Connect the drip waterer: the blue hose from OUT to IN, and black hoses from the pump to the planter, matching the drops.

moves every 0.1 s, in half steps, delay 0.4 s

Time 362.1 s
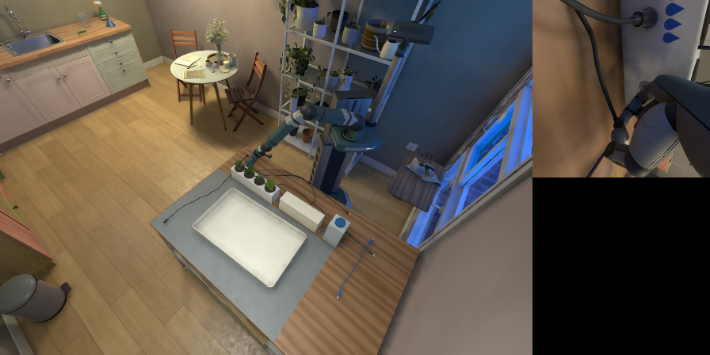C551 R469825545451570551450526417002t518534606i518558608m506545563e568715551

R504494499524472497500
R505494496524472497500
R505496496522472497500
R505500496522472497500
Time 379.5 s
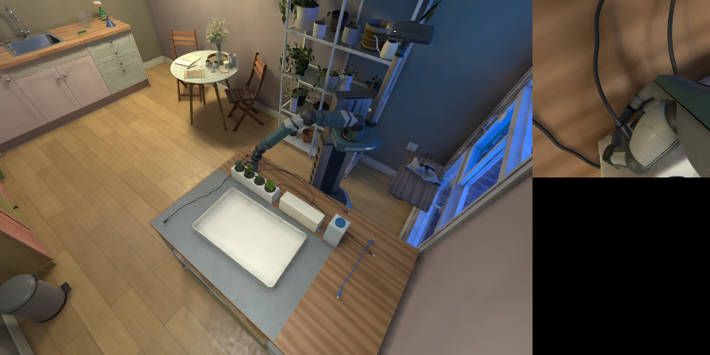C551 R469824533419555518546581463005t518532607i518561608m507543574e567720545

Rt502515492i503486491
Rm500500497
Rt501515493i503484491m500500497
Rm500500497
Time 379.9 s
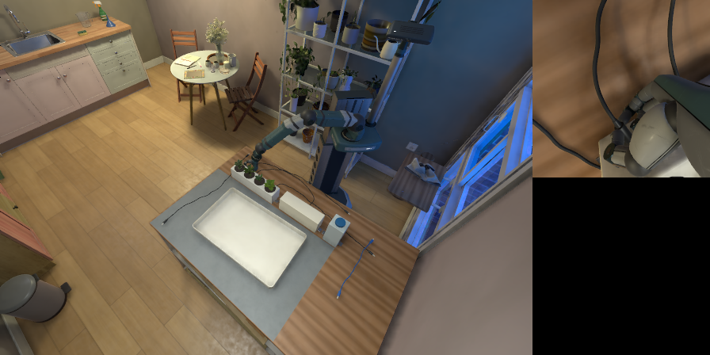C551 R469824533419555518546581463003t518533606i519558607m506543573e567720545

Rm500500497
Rm500500497
hold
R501500498m500500497
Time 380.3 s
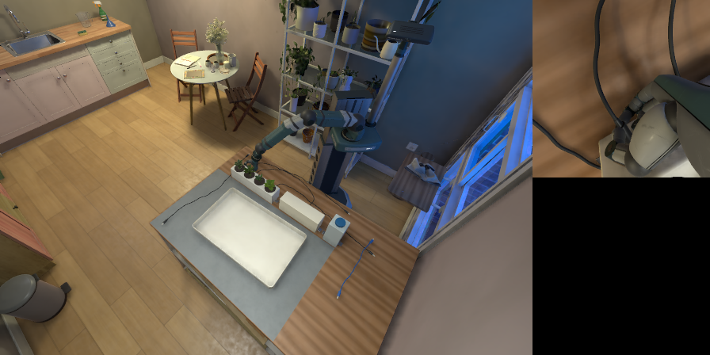C551 R469824533419555519547581463001t518535605i519558608m507543569e567721545

hold
R500498494
R498498492t502514492m500501498
R495498491
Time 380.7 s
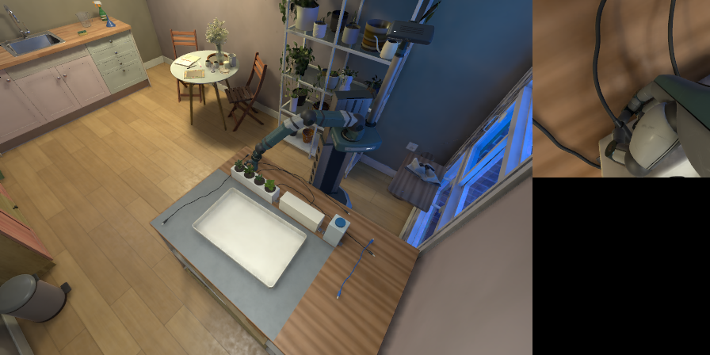C551 R469824533419555519546581463000t518535606i519557608m507543566e567720545

R493498492500500500500
R493498490
R493498490500500500500
R490498488
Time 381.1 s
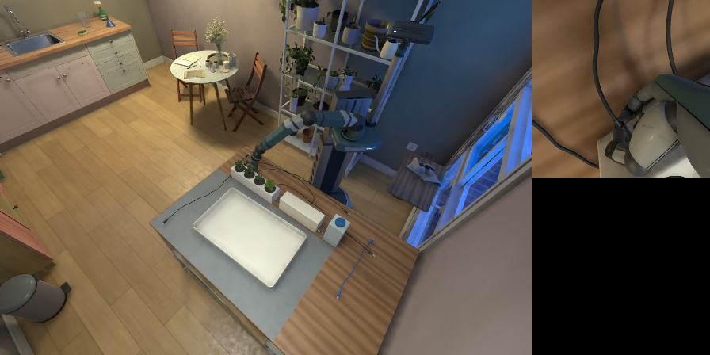C551 R469824533419556519547580463001t518535605i519557608m507544564e567721545

R491496490
hold
R493496490
hold
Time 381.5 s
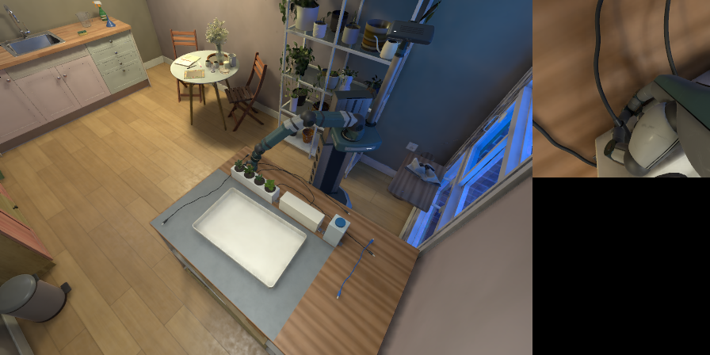C551 R468824531419556518547580463001t519535605i519557608m507544563e567722544

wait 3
R491498492
R494498493
R498498499
R501498504t499514494i502484489m500501500
R504498505
R506500505
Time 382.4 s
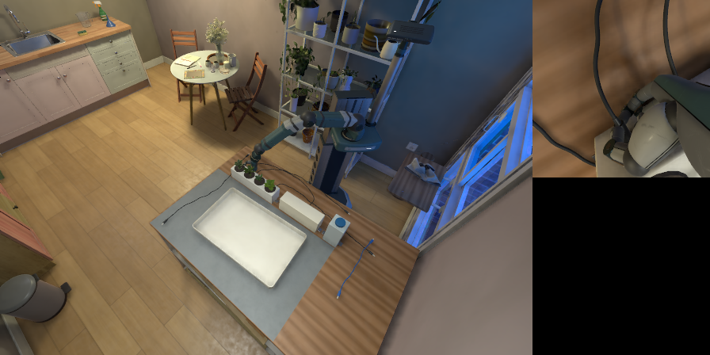C551 R467824531419556518547580463001t520535605i520557608m507544563e567723544

hold
R503500503
hold
Rt501511495i502487492
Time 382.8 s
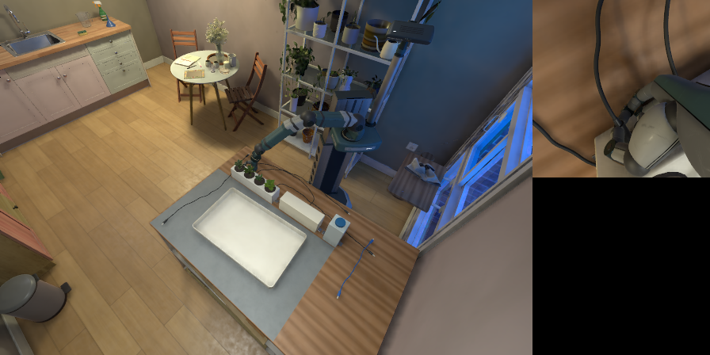C551 R468824531419556518547580463001t519535606i520557608m507545563e567722544

R500500500t500504498i500495497
R497500497t501499500i501501500
Rt501496501i501503500
R499500496t500495501i501505500
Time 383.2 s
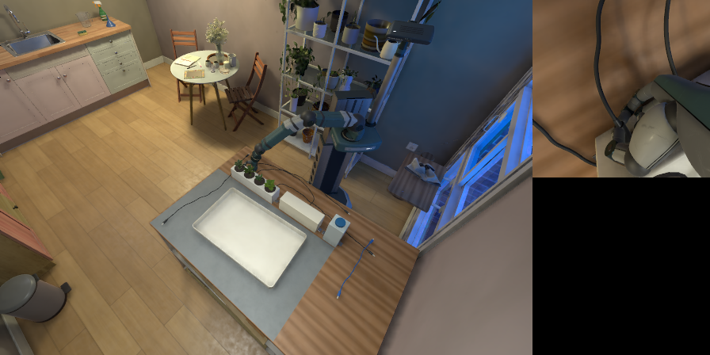C551 R468824531419556518547580463001t518535606i520557608m507545563e567722544

Rt498489501i499512499m500499505
R501498498t498492501i498511499m500499506
R506492498i498506499m500500506
R512486498t500499500m500500506
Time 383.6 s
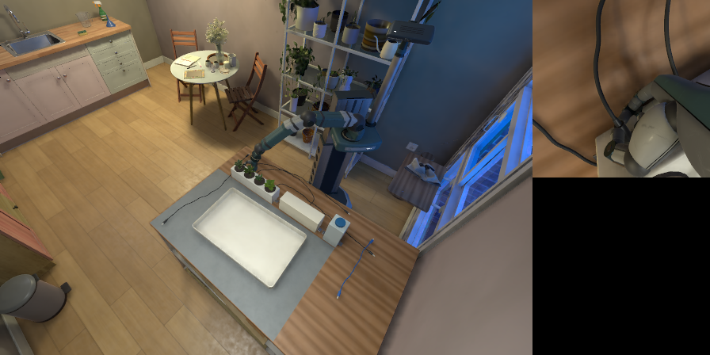C551 R468824531419556518547580463004t519534606i519559609m507545563e567722544

R516482497498502501500m500499505
R516478499496508501500m500499504
R516480506494516500500
R513484509489524499500
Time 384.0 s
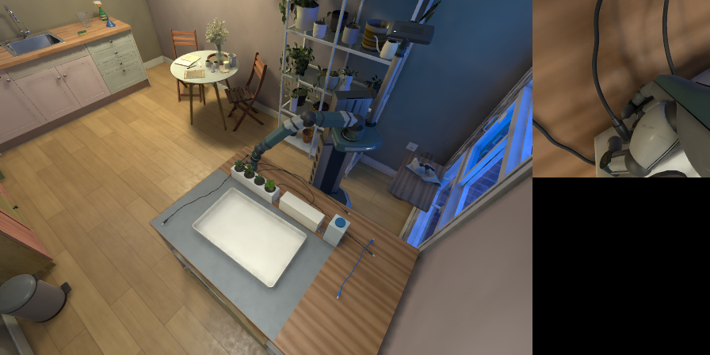C551 R468823531419556518547580463018t517524607i518570608m507544568e567721544

R510488512487532500500
R508490514485534500500
R509490516485534500500
R508488514485534500500
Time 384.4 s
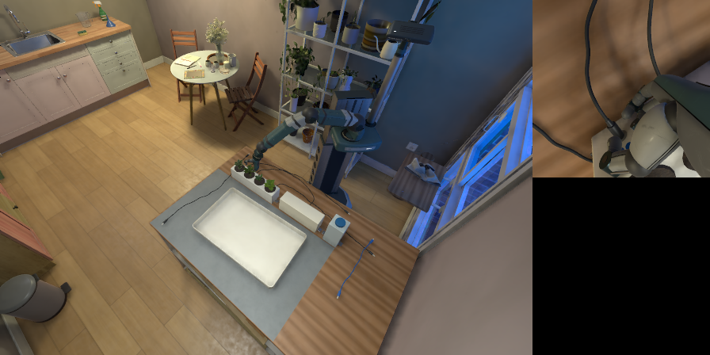C551 R471819531420556522544579458018t517524607i517570607m507543574e569715544

R508490514484536501500
R507492515484536503500
R507492515484534501500
R507492517485534500500
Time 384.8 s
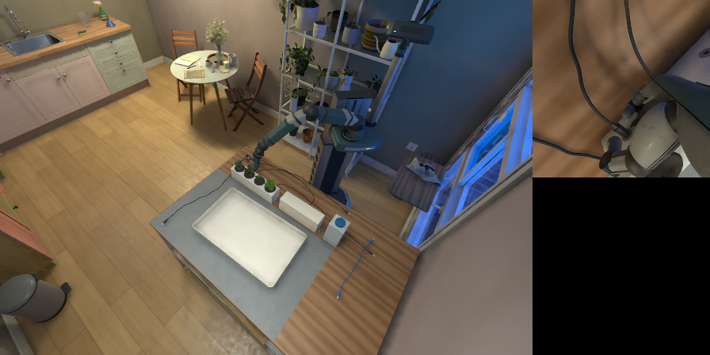C551 R474817535427559534532574441018t517524607i517570607m507544574e570711545

R503492518484534501500
R501494518484534501500
R499496517484534501500
R498498520484534501500
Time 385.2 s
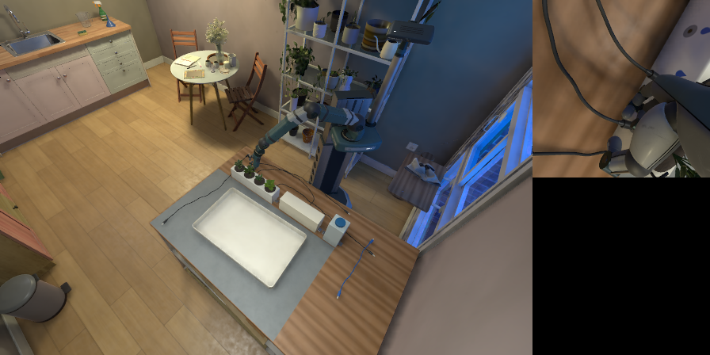C551 R476815538437563545513567427018t517524607i517570607m507544574e571708547

R498498520484534501500
R498500520484534501500
R498498520484534503500
R498498520484534503500
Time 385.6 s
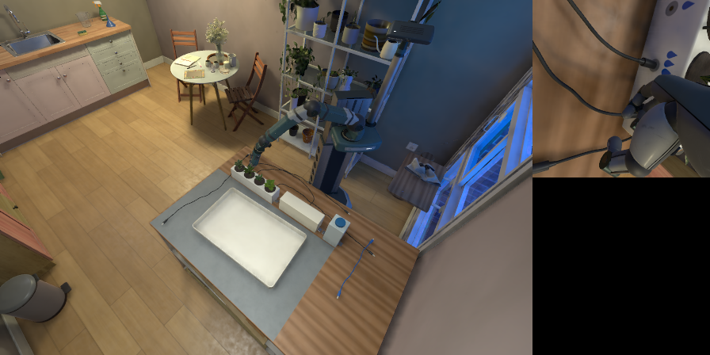C551 R476814542449568552493557418018t517524607i517570607m507544574e571707549

R496498522484534503500
R496500522484534501500
R498500521484534501500
R498500521482534503500
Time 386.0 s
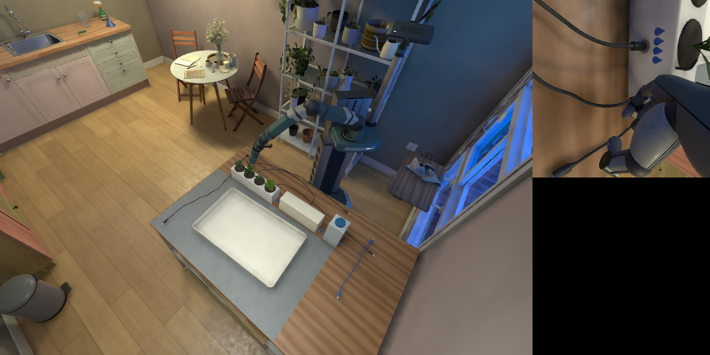C551 R476814546462575555471547417018t517524607i517570607m507544574e571707551

R498500521482534503500
R500502521482534503500
R499504519482532503500
R498506521482532503500
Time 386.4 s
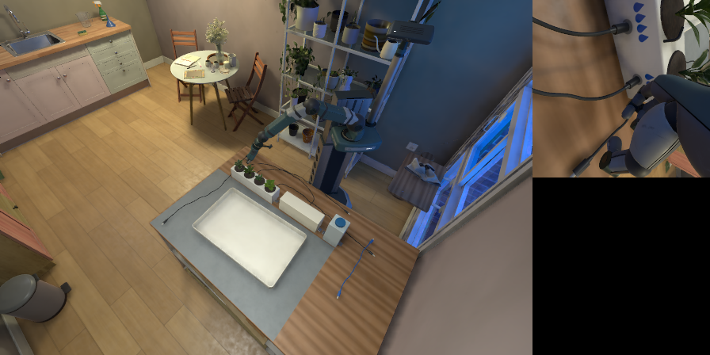C551 R476815551476581553450536422018t517524607i517570607m507544574e571707554

R500508521482534501500
R500508521482534501500
R500506521482532503500
R501506523482532503500
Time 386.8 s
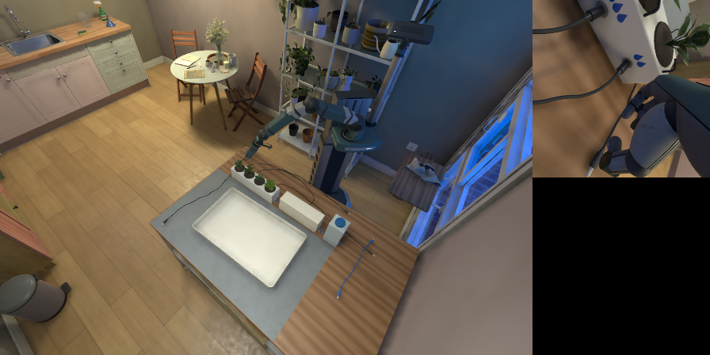C551 R476815555486587547431525433018t517524607i517570607m507544574e571706556

R501506523480534504500
R502508520480532504500
R502506520480532504500
R501506523481532506500
